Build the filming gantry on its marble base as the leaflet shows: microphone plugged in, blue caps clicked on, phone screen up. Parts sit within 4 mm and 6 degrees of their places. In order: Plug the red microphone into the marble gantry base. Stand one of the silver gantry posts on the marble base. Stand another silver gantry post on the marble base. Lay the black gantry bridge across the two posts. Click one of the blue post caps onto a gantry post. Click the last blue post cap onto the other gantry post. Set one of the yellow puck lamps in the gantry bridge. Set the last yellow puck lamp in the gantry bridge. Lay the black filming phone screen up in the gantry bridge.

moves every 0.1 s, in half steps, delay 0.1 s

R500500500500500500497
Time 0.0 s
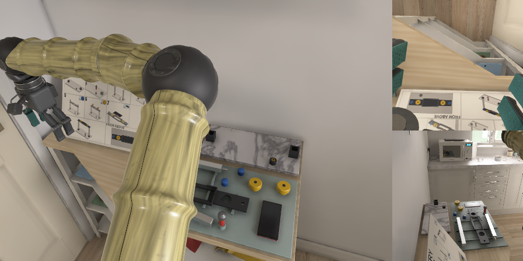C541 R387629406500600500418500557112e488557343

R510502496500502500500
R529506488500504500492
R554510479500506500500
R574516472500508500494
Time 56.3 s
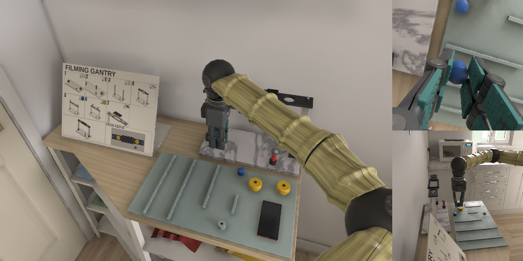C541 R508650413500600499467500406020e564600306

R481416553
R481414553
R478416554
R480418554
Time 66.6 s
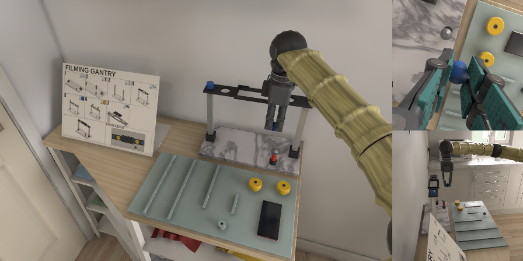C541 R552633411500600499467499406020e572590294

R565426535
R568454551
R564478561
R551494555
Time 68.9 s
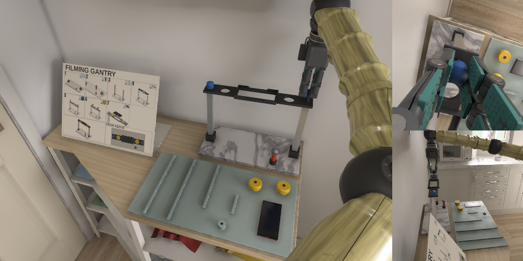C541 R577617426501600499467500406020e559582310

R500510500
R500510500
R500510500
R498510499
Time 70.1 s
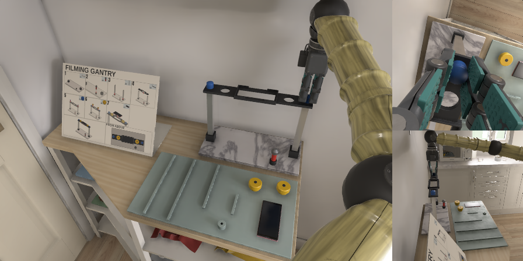C541 R577622426501600500467500406020e560584309

R501530503
R502536501
R502540501
R503504503
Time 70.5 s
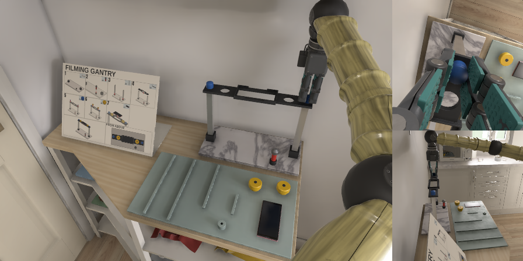C541 R577622425501600500467500406020e560584309

hold
hold
hold
hold
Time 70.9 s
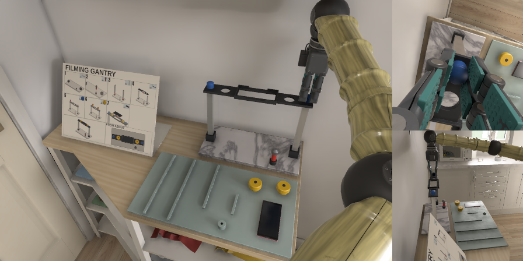C541 R577622426500600499467500406020e560584309

hold
hold
R500500500
hold
hold
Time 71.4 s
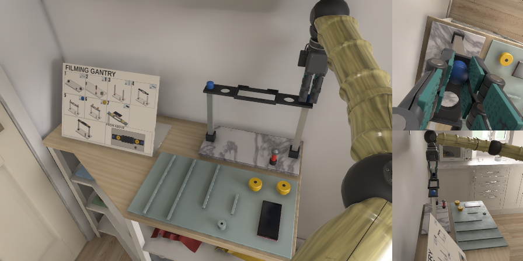C541 R577622426501600499467500406020e560584309

hold
hold
R497500501500500500518
hold
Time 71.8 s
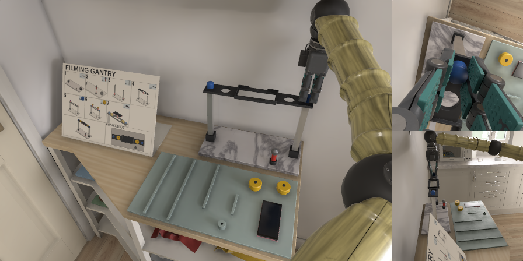C541 R577622426500600499467500406020e560584309

hold
R500498500
R499490497
R497476497
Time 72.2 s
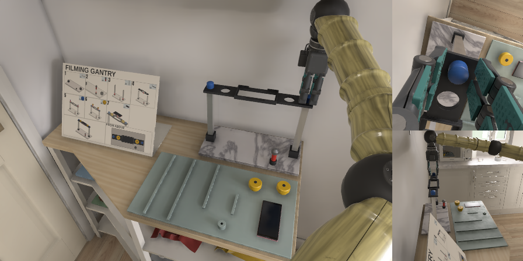C541 R577622426500600499467500406038e560584309

R491468479
R477476445
R467498417500500500503
R465528410
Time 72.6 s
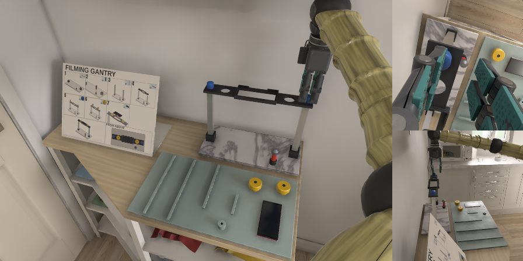C541 R574617418501600500467500406038e564581303

R467558422499500502504
R470584442e543550442
R474598453497500503504
R478604459
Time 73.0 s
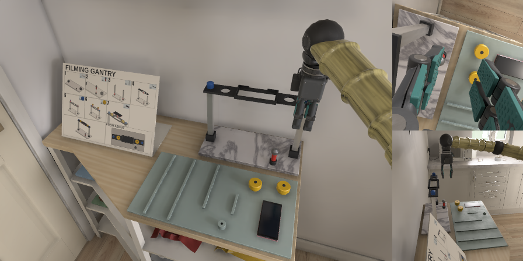C541 R567630403501600500467501406047e576587286

R480600459499498502503
R478600459
R479596461499500502504e518546466
R480592464e515546467
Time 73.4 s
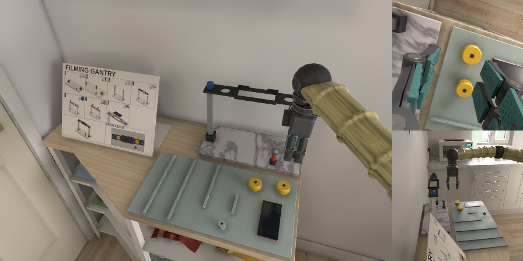C541 R562652394501600500468500405055e581597277

R484580470
R486558477
R491534485
R496514494
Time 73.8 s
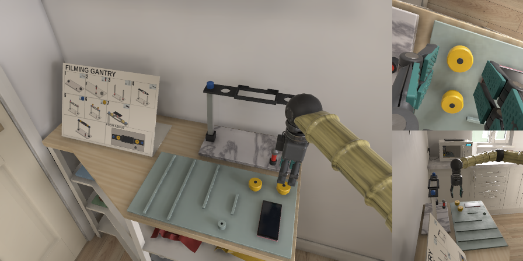C541 R559668388500600499467499405056e584605272

hold
hold
hold
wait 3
R499516497
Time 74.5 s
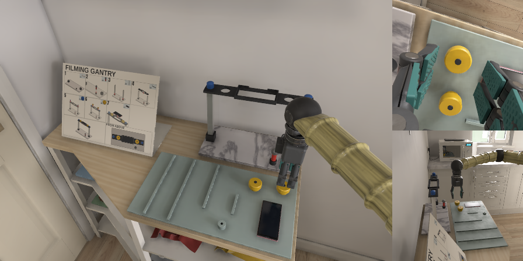C541 R559669388500600499467499405056e584606271

R497532497503500499500
R498544499
R497544501
R498542499e498524504
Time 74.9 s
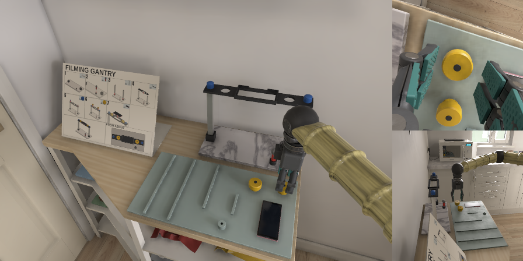C541 R559676388500600500467500405056e584608270

R498534499e499522502
R500520500e499512502
Re499502502
hold
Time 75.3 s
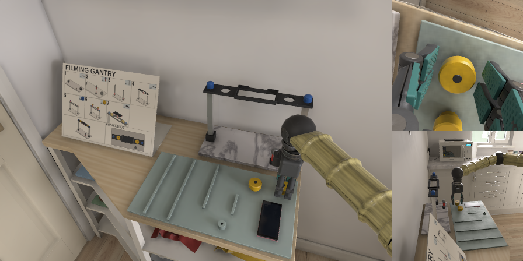C541 R559682388500600500467500405056e584612271

R498500499500500500460
R500500500500500500460
R500500500500500500460
R498498499500500500460
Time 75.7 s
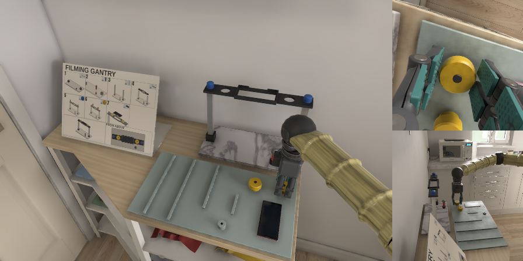C541 R559682388500600500467500405040e584612271

R498500499500500500490
R500498500500500500490
R500498500500500500490
hold
hold
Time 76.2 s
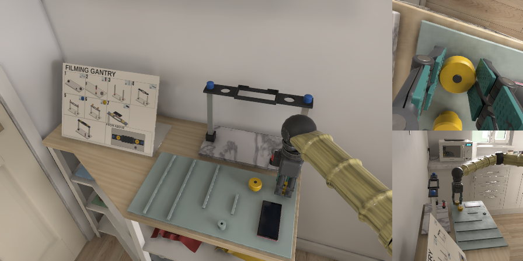C541 R559682387500600500467500405039e584612271

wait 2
R497482501
R499460502
R499432508
R498412516e496468516
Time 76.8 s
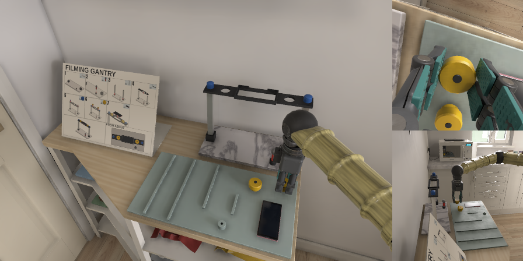C541 R559676388500600500467500405039e584610271

R499402530
R500402537
R501402539
R499402539e480456537
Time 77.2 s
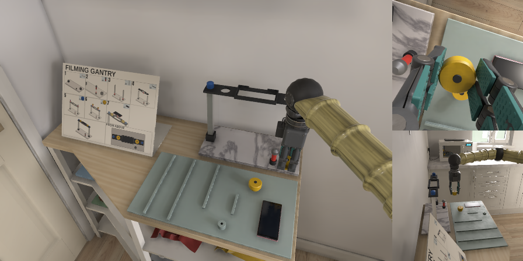C541 R559655394500600500467500405039e582602275

R499400540e478456538
R499400540e474454541
R500402543499500497500e470456546
R501406546
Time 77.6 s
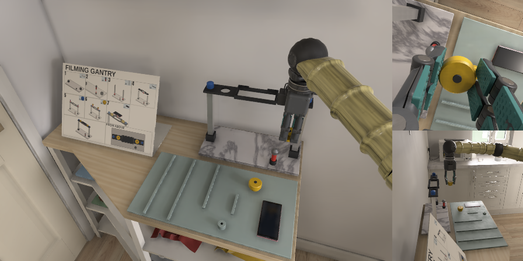C541 R559634403500600500467500406039e578592284

R505418561
R511436574
R515464586
R517486585
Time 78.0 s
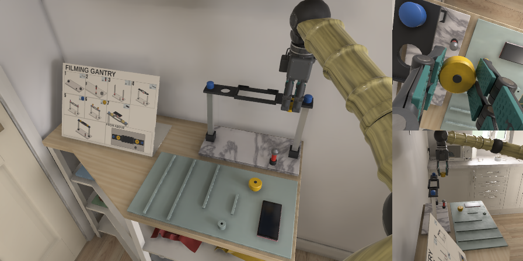C541 R561618417500600499467499406039e568583297

R515500569
R512504546
R508504523
hold
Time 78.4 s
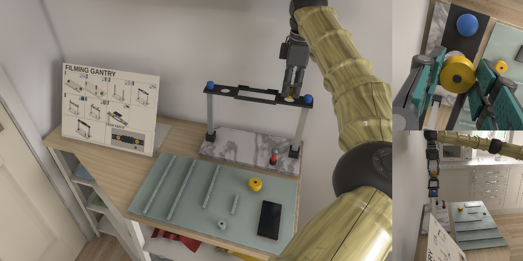C541 R564617430500600499467499406039e557581311

hold
hold
hold
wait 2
R501504498
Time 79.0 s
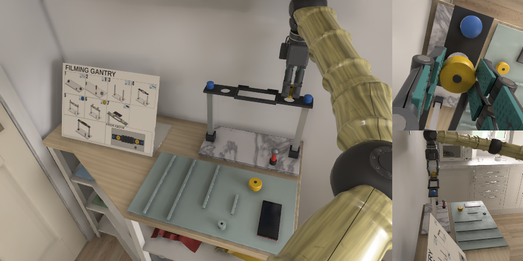C541 R565618430501600500467500406039e556581312

R503508499499502502500
R502510501
R499510502
R498510499
